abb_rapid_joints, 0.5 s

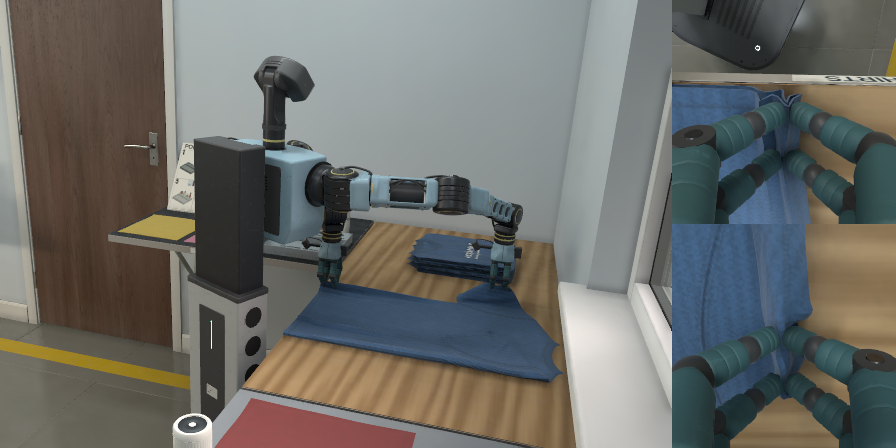R joints 96 58 -119 62 -76 70 155, 530 -480 66, 0 0 -100, 90 43 0, 0, tips 18 -8 129, 19 6 128, -19 8 129, -19 -7 129. L joints 88 -3 -112 113 79 -69 -36, 232 -72 32, -2 -1 -100, 90 43 -2, 0, tips 18 10 129, 19 -6 128, -19 -8 129, -19 8 129. Torso joints 693. Base. Camera -1143 -1256 779, 73 62 -30, 66 -75 5
T_ROB_R: MoveAbsJ [95.6,57.9,-118.6,62.0,-75.7,70.2,155.1], vmax, fine, tool0;
T_ROB_R: g_MoveTo 0.0;
T_ROB_R: Set_thumb [18.4,-8.5,129.0];
T_ROB_R: Set_index [18.6,6.4,128.4];
T_ROB_R: Set_middle [-18.6,8.0,129.2];
T_ROB_R: Set_ring [-18.6,-7.4,128.9];
T_ROB_L: MoveAbsJ [87.9,-2.8,-112.4,112.9,79.4,-69.4,-36.4], vmax, fine, tool0;
T_ROB_L: g_MoveTo 0.0;
T_ROB_L: Set_thumb [18.5,9.9,129.3];
T_ROB_L: Set_index [18.6,-5.5,128.0];
T_ROB_L: Set_middle [-18.6,-7.9,129.0];
T_ROB_L: Set_ring [-18.6,8.5,129.2];
Set_torso [693.0];
Set_base [0.0,0.0,0.0];

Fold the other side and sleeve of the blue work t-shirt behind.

T_ROB_R: MoveAbsJ [107.7,69.0,-121.5,74.6,-79.8,76.9,156.9], vmax, fine, tool0;
T_ROB_R: Set_thumb [18.4,10.6,118.0];
T_ROB_R: Set_index [18.6,-21.4,110.4];
T_ROB_R: Set_middle [-18.6,-21.9,109.3];
T_ROB_R: Set_ring [-18.6,20.5,109.9];
T_ROB_L: MoveAbsJ [88.6,-2.7,-109.2,114.6,82.2,-70.6,-35.7], vmax, fine, tool0;
T_ROB_L: Set_thumb [18.5,-9.4,118.9];
T_ROB_L: Set_index [18.6,20.0,111.5];
T_ROB_L: Set_middle [-18.6,21.0,110.0];
T_ROB_L: Set_ring [-18.6,-20.0,110.8];
Set_torso [690.3];
